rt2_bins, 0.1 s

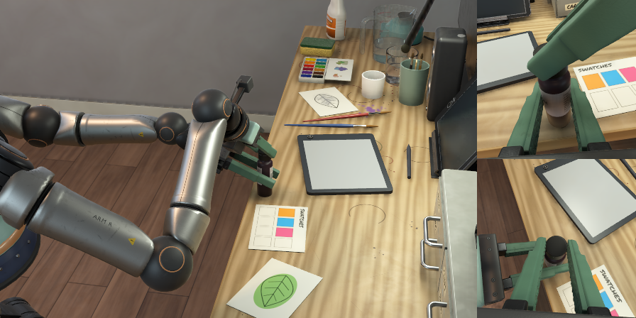R 583 -246 108, 69 18 -70, 25 -97 0, 26. L 595 -256 42, 53 -76 -38, -82 -58 0, 28. Camera -261 -1199 837, 55 67 -51, 77 -64 -1

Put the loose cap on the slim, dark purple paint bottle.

0 128 128 128 128 128 128 112 128 128 128 128 128 128 196
